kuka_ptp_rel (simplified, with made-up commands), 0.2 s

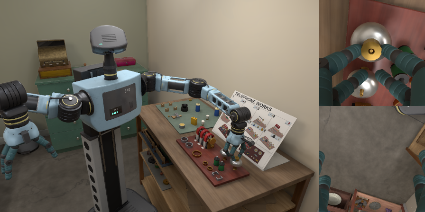R joints 61 126 -38 121 119 -103 -83, 250 -459 311, -1 1 -100, 0 100 1, 112, tips 19 -66 131, 19 66 131, -19 66 131, -19 -66 131. L joints 86 37 -93 61 -90 83 -81, 595 284 85, 0 0 -100, -26 -97 0, 20, tips 19 17 131, 19 -19 131, -19 -13 130, -19 12 129. Torso joints 692. Base. Camera 905 -580 735, -62 67 -41, 74 67 -1

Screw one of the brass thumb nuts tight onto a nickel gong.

L: PTP_REL {A1 -0.28, A2 -1.07, A3 0.36, A4 -3.06, A5 -0.03, A6 0.18, A7 -26.62}
L: GRIP(4.9)
L: SET_thumb({thumb_x 0.1, thumb_y 0.9, thumb_z 1.1})
L: SET_index({index_x 0.0, index_y -2.8, index_z 0.3})
L: SET_middle({middle_x 0.0, middle_y -1.9, middle_z 0.2})
L: SET_ring({ring_x 0.0, ring_y 1.8, ring_z 0.1})
